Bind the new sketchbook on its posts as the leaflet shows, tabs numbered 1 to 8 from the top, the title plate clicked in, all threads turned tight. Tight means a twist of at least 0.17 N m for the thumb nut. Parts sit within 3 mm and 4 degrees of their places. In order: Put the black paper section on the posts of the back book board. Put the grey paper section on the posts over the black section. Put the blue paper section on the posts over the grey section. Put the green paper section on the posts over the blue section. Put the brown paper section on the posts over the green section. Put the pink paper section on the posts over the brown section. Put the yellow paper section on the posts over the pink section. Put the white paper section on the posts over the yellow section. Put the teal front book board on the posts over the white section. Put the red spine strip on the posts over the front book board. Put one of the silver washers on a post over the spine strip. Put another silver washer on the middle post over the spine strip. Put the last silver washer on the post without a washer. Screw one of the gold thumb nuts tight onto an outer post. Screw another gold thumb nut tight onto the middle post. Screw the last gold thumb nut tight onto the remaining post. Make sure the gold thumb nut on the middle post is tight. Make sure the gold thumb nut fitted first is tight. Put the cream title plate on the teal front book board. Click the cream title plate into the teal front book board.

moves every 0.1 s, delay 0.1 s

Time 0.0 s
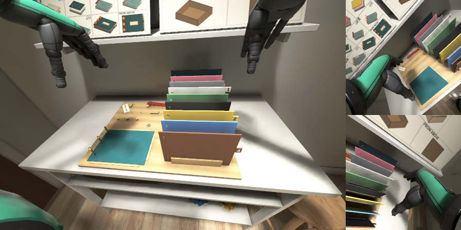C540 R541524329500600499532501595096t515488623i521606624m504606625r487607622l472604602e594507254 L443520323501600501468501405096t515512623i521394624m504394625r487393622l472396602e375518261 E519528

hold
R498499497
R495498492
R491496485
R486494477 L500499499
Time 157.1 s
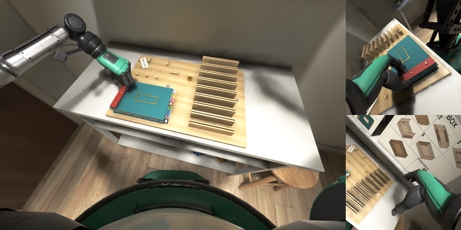C561 R566507320500600499502501600096t515488623i521606624m504606625r487607622l472604602e619512257 L446594340501600495404503528019t514474625i523440625m506441625r489457556l478458551e389547278 E501552

Lt501484496i499507498m500507497
Lt500495499i500502499m500503499
Lt500501500i500499500m500499500
Lt500501500i500499500
Lt500501500i500498500m500498500
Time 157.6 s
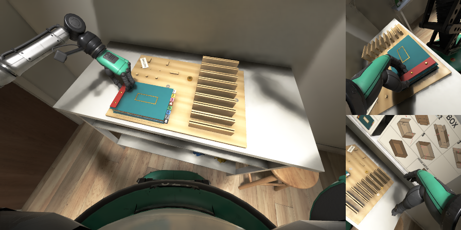C561 R566507320500600499502501600096t515488623i521606624m504606625r487607622l472604602e619512257 L446594340501600495404503528022t514476625i524439625m506440625r489457556l478458551e389547278 E501552

Lt500502500i500497500m500497500
Lt500504499i500494500m500492500r500501501l500501501
Lt501506499i500490500m500485499r501503503
Lt501503500m500487500r500502506l501502505
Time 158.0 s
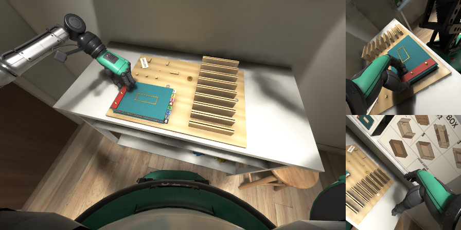C561 R566507320500600499502501600096t515488623i521606624m504606625r487607622l472604602e619512257 L446594340501600495404503528030t514479624i524434625m506434625r490458557l478459551e389547278 E501552

Lt501500500m500494500l501501504
Lt500498500m500500501r500500503l501502504
L500499499m500502500r500500502l500500504
L500496499r500500502
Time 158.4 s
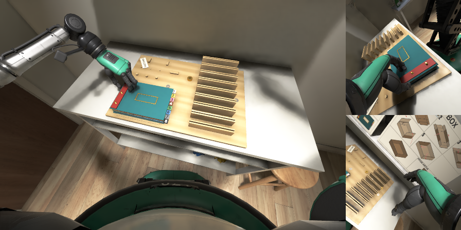C561 R566507320500600499502501600096t515488623i521606624m504606625r487607622l472604602e619512257 L446594340501600495404503528039t515480624i524427625m506425625r490460562l479461556e389547278 E501552

L500490500r500500502l501500502
L500483500r500500502l501500501
L500483500r500500502
L499486500
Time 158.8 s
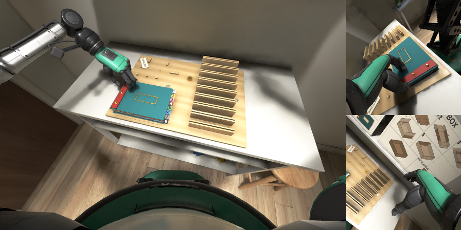C561 R566507320500600499502501600096t515488623i521606624m504606625r487607622l472604602e619512257 L446589339501600495404503529038t515480624i524427625m506426625r490460565l479461559e389546278 E501552

L499492500
hold
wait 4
Lt500501500i500498501m500501500
Lt500507501i499490502m499509496
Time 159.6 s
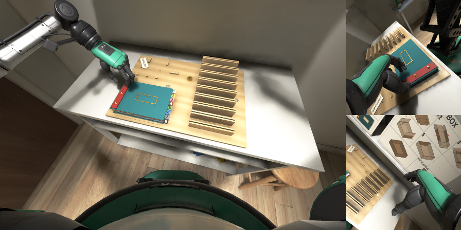C561 R566507320500600499502501600096t515488623i521606624m504606625r487607622l472604602e619512257 L446587339501600495404503528038t515480624i524427625m506426625r490460566l479461559e388545278 E501552

Lt500519502i496479502m499522480
Lt500527500i495473499m499527461
Lt500524497i494479496m500518457
Li498489497m500507474
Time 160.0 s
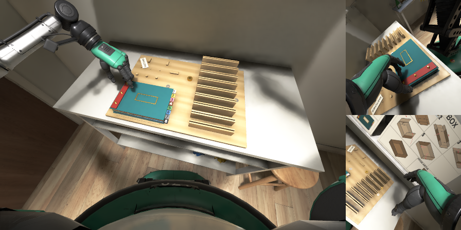C561 R566507320500600499502501600096t515488623i521606624m504606625r487607622l472604602e619512257 L446587339501600495404503528056t515498626i520405627m505450603r490460566l479461559e388545278 E501552

Li497496498m501501489
Lm501500496
Lm501500498
hold
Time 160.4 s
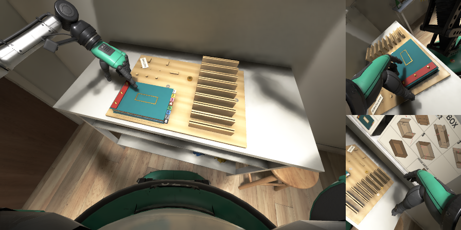C561 R566507320500600499502501600096t515488623i521606624m504606625r487607622l472604602e619512257 L446587339501600495404503529072t515512623i516395623m506456574r490460566l479461559e388545278 E501552

hold
L505499501500499500500t500491502i499510502
L512500503500498500500t500486502i499516501
L525505506501495501500t500485500i500517495
L538511510502492501500t500489495i500514488
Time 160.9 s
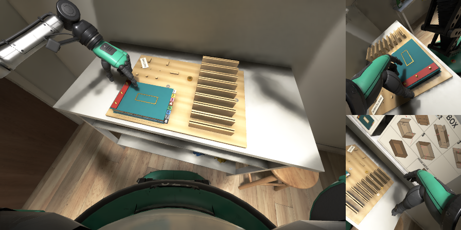C561 R566507320500600499502501600096t515488623i521606624m504606625r487607622l472604602e619512257 L450587340501600495404503526054t515502625i515408625m506457574r490460566l479461559e391546280 E501552

L546515512502491500500t500490488i501512484
L550516513502490500500t501489484i501510489e521507516
L551517513502489501500t501490487i502510495
L551517514503489501500t501489493i501508499
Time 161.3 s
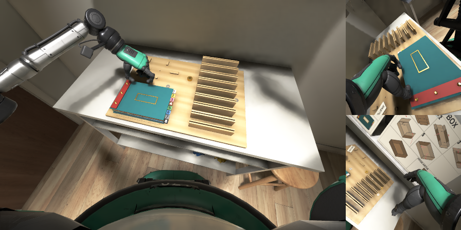C561 R566507320500600499502501600096t515488623i521606624m504606625r487607622l472604602e619512256 L469593346500600497401501513031t516486611i516425608m506457574r490460566l479461559e400550287 E501552

L549516512503490500500t501490498
L544515511502491499500t500498499i501504499m500500499
L529513507502494500500i500501500m499500500
L514512504502496500500t500500499
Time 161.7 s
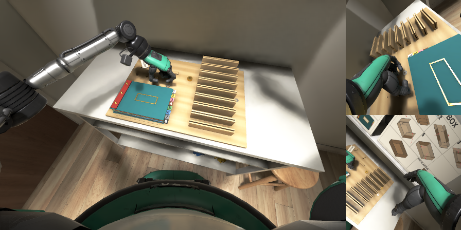C561 R566507320500600499502501600096t515488623i521606624m504606625r487607622l472604602e619512257 L488600351500600499400500500018t517478606i517432607m506457574r490460566l479461559e410553292 E501552

L505507501
Lt500499500i500501500
Lt500496499i501504498m501500498r500500499l500500499
Lt500500501i500500499m501500500r500500501l500500501
